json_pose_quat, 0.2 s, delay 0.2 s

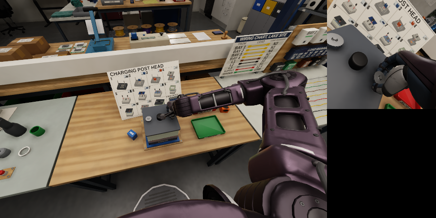R 464 -134 152, 0 0 -100, 100 2 0, 23, tips 12 22 104, 20 57 105, 5 57 105, -8 35 48, -18 35 43. Base. Head -13 52. Camera 124 -20 649, 61 -13 -78, -22 -98 0
{"arm": {"position": [0.464, -0.134, 0.152], "rotation": [0.000, -0.701, -0.713, -0.001], "gripper": 0.023, "thumb": [0.012, 0.022, 0.104], "index": [0.020, 0.057, 0.105], "middle": [0.005, 0.057, 0.105], "ring": [-0.008, 0.035, 0.048], "little": [-0.018, 0.035, 0.043]}, "base": [0.000, 0.000, 0.000], "head": [-0.221, 0.899]}

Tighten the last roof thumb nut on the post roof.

{"arm": {"position": [0.464, -0.132, 0.153], "rotation": [0.000, -0.853, -0.523, 0.000], "gripper": 0.008, "thumb": [0.015, 0.036, 0.100], "index": [0.019, 0.050, 0.103], "middle": [0.005, 0.049, 0.102], "ring": [-0.009, 0.036, 0.047], "little": [-0.018, 0.035, 0.042]}}
